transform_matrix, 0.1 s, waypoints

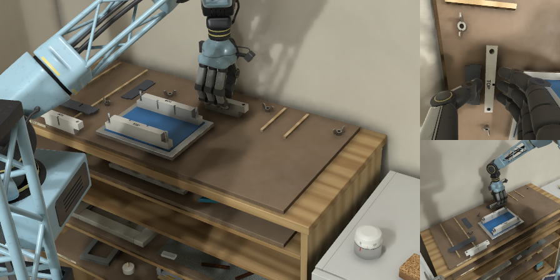R 782 -232 60, -4 1 -100, -94 33 4, 29, tips 0 -27 176, 30 25 178, 0 25 178, -30 25 178. Camera -851 -687 1010, 80 25 -54, 25 -97 -6
matrix: -0.328 -0.944 -0.043 0.782 -0.945 0.328 0.009 -0.232 0.006 0.044 -0.999 0.060; gripper: 0.029; thumb: 0.000 -0.027 0.176; index: 0.030 0.025 0.178; middle: 0.000 0.025 0.178; ring: -0.030 0.025 0.178

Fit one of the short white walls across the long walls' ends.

matrix: -0.329 -0.944 -0.042 0.782 -0.944 0.329 0.008 -0.232 0.006 0.042 -0.999 0.052; gripper: 0.030; thumb: 0.000 -0.028 0.176
